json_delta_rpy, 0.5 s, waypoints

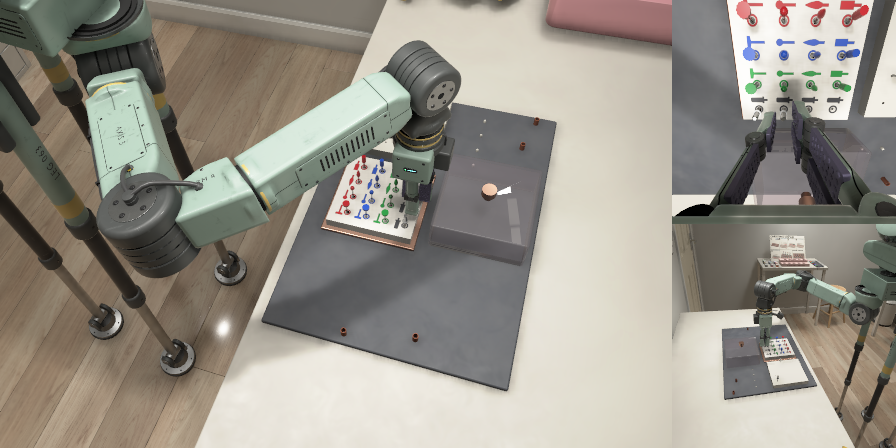R 697 17 844, 0 0 -100, -9 100 0, 18. Base. Camera 856 -524 1628, -27 48 -83, 92 40 -6

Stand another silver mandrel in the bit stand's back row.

{"arm": {"position": {"x": -1.5, "y": 3.8, "z": 19.5}}, "base": {"forward": -0.2, "left": -0.2, "turn_left": 0.0}}
